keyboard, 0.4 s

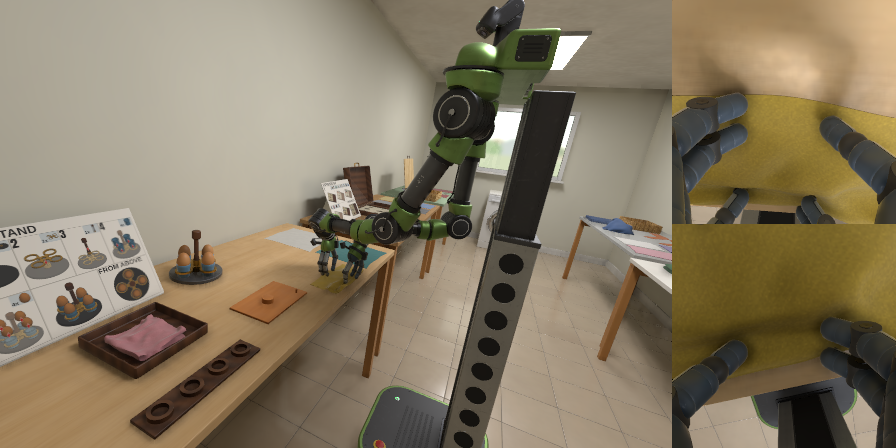R 119 542 1204, -10 99 11, 56 -4 83, 50, tips 0 -34 145, 12 33 146, -12 33 146. L 30 543 1254, 10 99 -9, 48 3 88, 49, tips 0 34 145, 12 -33 146, -12 -33 146. Base. Camera 1381, 3 26 97, 99 -11 0

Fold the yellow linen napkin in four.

R> a1 r4 i1 q1 j1
